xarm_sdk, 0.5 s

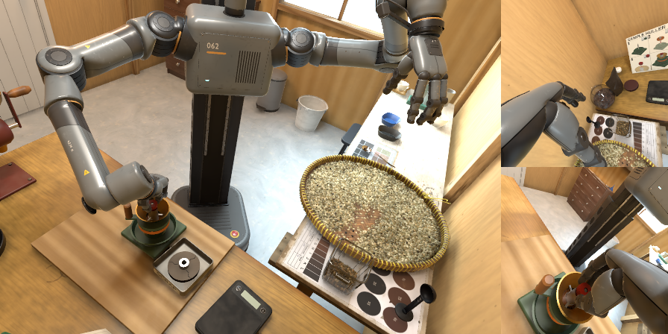R 452 -248 888, 0 0 -100, -94 35 0, 18, tips 16 30 123, 25 63 124, 6 66 124, -14 43 56. L 524 306 1281, 0 0 -100, -100 0 0, 96, tips 17 13 122, 29 -106 123, 6 -107 125, -18 -107 121. Base. Camera 1018 -179 1557, -71 25 -66, 19 97 16
right.set_servo_cartesian([451.8, -247.7, 888.2, -179.9, 0.2, -110.7])
right.set_gripper_position(161)
right.move_thumb(15.6, 29.9, 123.0)
right.move_index(25.0, 63.5, 124.2)
right.move_middle(5.6, 65.7, 124.2)
right.move_ring(-13.6, 43.2, 56.1)
left.set_servo_cartesian([524.0, 305.9, 1280.9, 180.0, -0.1, -90.1])
left.set_gripper_position(850)
left.move_thumb(16.9, 12.7, 121.9)
left.move_index(29.1, -106.0, 123.5)
left.move_middle(5.6, -106.9, 124.6)
left.move_ring(-18.0, -107.0, 121.0)
base.move(0.0, 0.0, 0.0)

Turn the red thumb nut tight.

right.set_servo_cartesian([447.9, -248.0, 889.0, -180.2, 0.4, -152.6])
right.set_gripper_position(19)
right.move_thumb(20.6, 58.0, 111.6)
right.move_index(24.1, 49.0, 119.1)
right.move_middle(5.6, 51.3, 117.8)
right.move_ring(-13.4, 42.7, 56.4)
left.set_servo_cartesian([523.7, 305.6, 1281.1, 180.0, -0.1, -90.1])
